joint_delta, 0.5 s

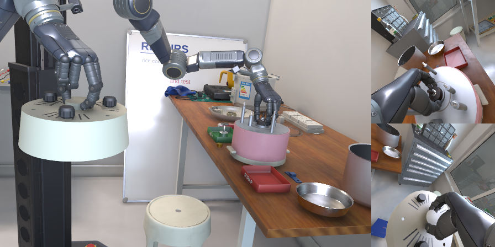R joints 69 42 -54 127 46 -103 12, 408 -267 306, 0 0 -100, 99 15 0, 32, tips 15 24 124, 24 70 125, 7 71 125, -10 43 56, -22 42 51. L joints 77 48 -55 66 68 -75 -54, 480 492 147, 0 0 -100, -91 41 0, 33, tips 15 -22 124, 24 -70 126, 6 -71 125, -10 -40 66, -21 -39 60. Torso joints 638. Base. Camera 927 -674 460, -53 80 -28, 81 58 9

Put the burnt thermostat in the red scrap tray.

R500501501501501499501485t504527491i498487497m499485494r500500500l501499501 L501500500500500500500483t501490498i499505499m500505499r500499497l500500497 B500500500
